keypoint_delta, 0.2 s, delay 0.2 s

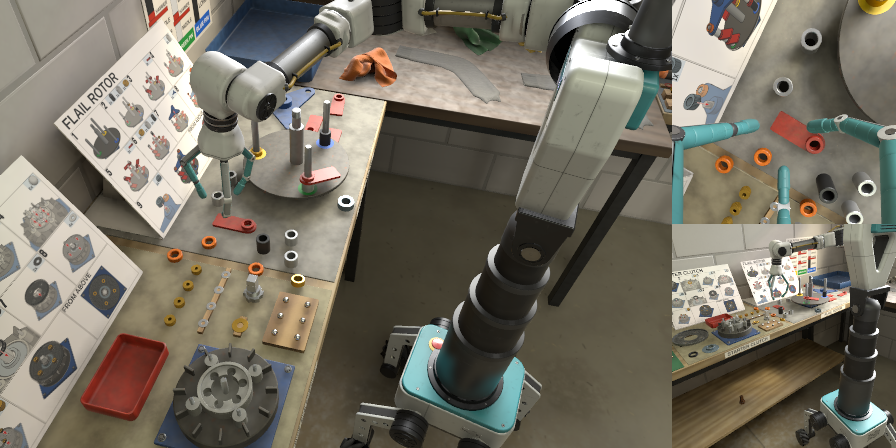R -197 755 761, -10 99 3, 97 10 -22, 64, tips 0 -40 194, 33 19 192, -33 19 192. Base. Camera 1624, 4 73 68, 100 -5 0

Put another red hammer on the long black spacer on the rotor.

R497554501511495497447498510t500514479i488493481m512493481 B500500500
